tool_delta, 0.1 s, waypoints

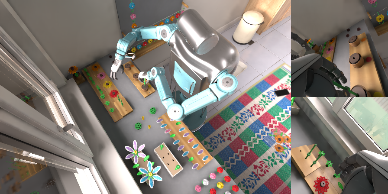R -224 1046 732, 1 100 0, -66 1 -75, 52, tips 15 13 125, 24 80 125, 7 81 125. L -43 1119 720, 0 100 1, 90 0 -43, 13, tips 15 -33 124, 24 -61 126, 6 -61 125. Base. Camera 1248, -3 88 47, 100 3 0

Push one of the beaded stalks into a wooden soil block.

R500500499500500500499t500499500i500500500m500500500 L500500500500500500491t500496500i500506500m500504501 B500500500
